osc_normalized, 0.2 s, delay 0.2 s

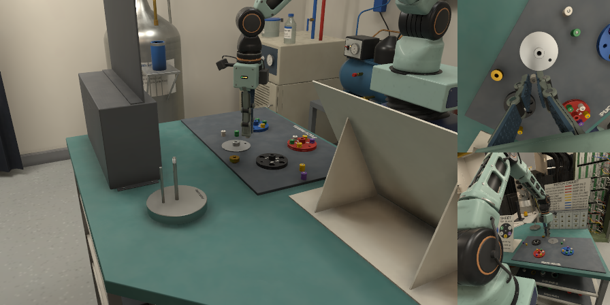R 575 -66 78, 0 -1 -100, -67 -74 0, 13. Base. Camera 1083 847 470, -40 -82 -41, -90 44 0

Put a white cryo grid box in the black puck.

[-0.004, 0.122, -0.048, -0.001, 0.001, 0.117, 0.89, 0.000, 0.000, 0.000]
